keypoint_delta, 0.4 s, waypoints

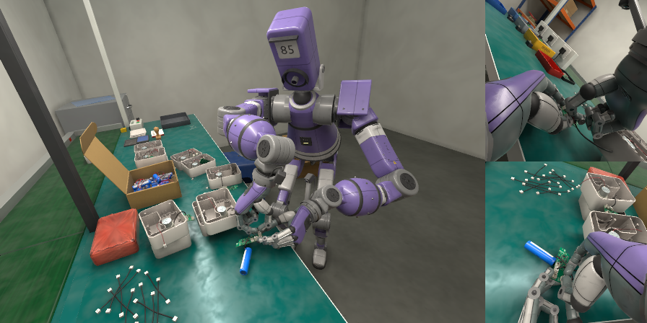R 1 438 456, 25 95 -18, -96 26 7, 0, tips 18 38 107, 19 54 108, 6 45 64, -10 43 56. L 9 437 458, -99 17 0, 1 7 100, 8, tips 14 -43 123, 15 -77 126, 4 -55 124, -10 -40 66. Camera 479, -4 45 89, 100 9 0

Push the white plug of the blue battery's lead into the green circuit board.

R500503500504498499495501499t500505498i501495498m500500500r500500500 L500500500500499492500500508t499496499i500505500m500500500r500500499
